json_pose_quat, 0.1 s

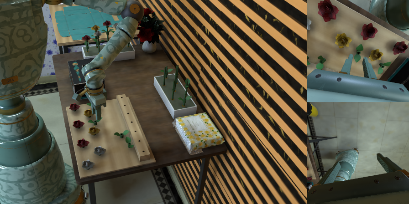R 368 -298 283, 0 0 -100, 0 -100 0, 110. L 283 277 63, -1 0 -100, -100 7 1, 30. Base. Camera 1339 -184 1040, -64 45 -62, 55 83 4
{"right": {"position": [0.368, -0.298, 0.283], "rotation": [0.000, 1.000, 0.001, 0.000], "gripper": 0.110}, "left": {"position": [0.283, 0.277, 0.063], "rotation": [0.005, 0.682, -0.731, -0.006], "gripper": 0.030}, "base": [0.000, 0.000, 0.000]}

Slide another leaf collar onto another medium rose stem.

{"left": {"position": [0.283, 0.277, 0.046]}}
